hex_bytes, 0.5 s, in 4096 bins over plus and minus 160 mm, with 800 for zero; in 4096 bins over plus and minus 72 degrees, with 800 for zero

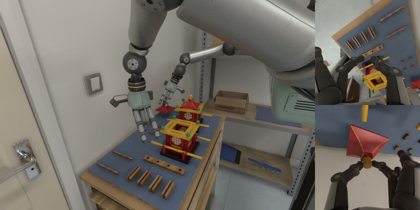R 34 418 1081, -44 90 3, -20 -6 -98, 16, tips 0 -18 144, 23 78 145, 0 16 146, -23 78 145. L -76 305 524, 0 100 -1, -42 0 91, 13, tips 0 16 145, 23 -102 129, 0 -15 147, -23 -102 129. Base. Camera 556, -2 39 92, 100 5 0

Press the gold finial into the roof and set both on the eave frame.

658D1B5287268C555FFD080080080080080080080080080080080080080C800806800800800E41800800800800800800800800800800800800800800800
